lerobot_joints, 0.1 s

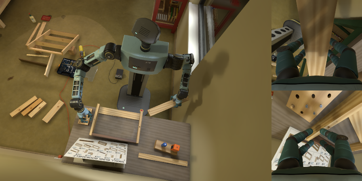R joints 12 55 -18 89 -111 69 52, 491 -368 125, 27 27 -92, -70 71 1, 16, tips 19 -17 131, 19 15 130, -19 16 131, -19 -16 131. L joints -53 30 21 131 35 -81 -143, 196 371 71, 0 0 -100, 85 53 0, 56, tips 19 36 131, 19 -37 131, -19 -37 131, -19 36 131. Torso joints 832. Base. Camera 753 -34 1441, -41 2 -91, -14 99 8
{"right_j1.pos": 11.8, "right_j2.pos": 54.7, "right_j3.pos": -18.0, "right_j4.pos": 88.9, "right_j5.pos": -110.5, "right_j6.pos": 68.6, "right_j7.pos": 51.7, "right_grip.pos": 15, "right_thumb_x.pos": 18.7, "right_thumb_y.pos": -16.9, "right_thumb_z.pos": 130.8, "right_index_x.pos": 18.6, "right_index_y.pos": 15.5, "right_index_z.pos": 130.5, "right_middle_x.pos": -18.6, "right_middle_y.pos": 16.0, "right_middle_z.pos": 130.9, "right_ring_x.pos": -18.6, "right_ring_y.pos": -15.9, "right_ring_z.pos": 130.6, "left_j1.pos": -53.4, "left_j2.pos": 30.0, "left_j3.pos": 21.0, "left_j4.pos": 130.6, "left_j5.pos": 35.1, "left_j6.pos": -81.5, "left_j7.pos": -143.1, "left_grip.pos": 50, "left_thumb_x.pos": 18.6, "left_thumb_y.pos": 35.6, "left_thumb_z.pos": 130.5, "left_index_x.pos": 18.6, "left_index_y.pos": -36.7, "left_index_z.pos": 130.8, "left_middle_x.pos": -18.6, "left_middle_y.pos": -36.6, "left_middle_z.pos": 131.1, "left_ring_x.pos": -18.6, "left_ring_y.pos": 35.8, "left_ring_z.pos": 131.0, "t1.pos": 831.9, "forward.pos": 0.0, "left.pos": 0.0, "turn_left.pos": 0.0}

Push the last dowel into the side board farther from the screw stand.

{"right_j1.pos": 19.2, "right_j2.pos": 52.3, "right_j3.pos": -19.2, "right_j4.pos": 73.6, "right_j5.pos": -108.0, "right_j6.pos": 69.5, "right_j7.pos": 39.2, "right_grip.pos": 17, "right_thumb_x.pos": 18.7, "right_thumb_y.pos": -17.3, "right_thumb_z.pos": 131.0, "right_index_x.pos": 18.6, "right_index_y.pos": 17.0, "right_index_z.pos": 130.7, "right_middle_x.pos": -18.6, "right_middle_y.pos": 17.4, "right_middle_z.pos": 131.2, "right_ring_x.pos": -18.6, "right_ring_y.pos": -17.3, "right_ring_z.pos": 130.9, "left_j1.pos": -53.5, "left_j2.pos": 29.9, "left_j3.pos": 21.2, "left_j4.pos": 130.6, "left_j5.pos": 35.4, "left_j6.pos": -81.3, "left_j7.pos": -143.3, "left_grip.pos": 37, "left_thumb_x.pos": 18.6, "left_thumb_y.pos": -8.6, "left_thumb_z.pos": 113.4, "left_index_x.pos": 18.6, "left_index_y.pos": 24.1, "left_index_z.pos": 86.9, "left_middle_x.pos": -18.6, "left_middle_y.pos": 25.1, "left_middle_z.pos": 89.2, "left_ring_x.pos": -18.6, "left_ring_y.pos": -25.7, "left_ring_z.pos": 90.3, "t1.pos": 832.0, "forward.pos": 0.0, "left.pos": -0.1, "turn_left.pos": 0.0}
